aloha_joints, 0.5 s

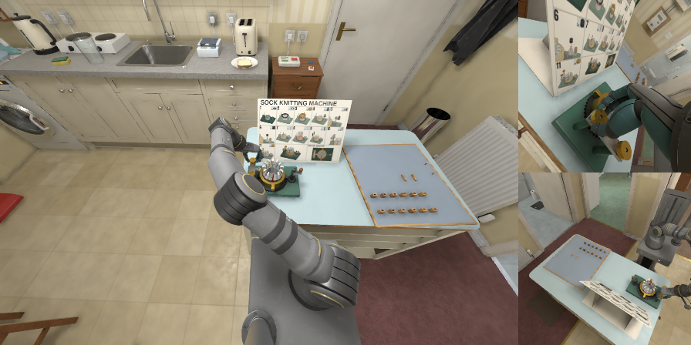R joints -66 58 -54 70 9 80 104, 496 199 124, 0 1 -100, 16 -99 -1, 23, tips 11 21 105, 20 56 106, 4 56 106. Torso joints 537. Base. Camera 12 161 699, 59 1 -81, 2 -100 0
[-1.158, 1.014, -0.938, 1.218, 0.149, 1.388, 1.820, 0.28, 0.011, 0.021, 0.105, 0.020, 0.056, 0.106, 0.004, 0.056, 0.106, 0.537, 0.000, 0.000, 0.000]

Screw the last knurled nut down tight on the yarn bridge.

[-1.267, 0.548, -0.832, 1.869, -0.178, 0.438, 0.994, 0.41, 0.011, 0.016, 0.105, 0.020, 0.060, 0.105, 0.004, 0.061, 0.106, 0.537, 0.000, 0.000, 0.000]
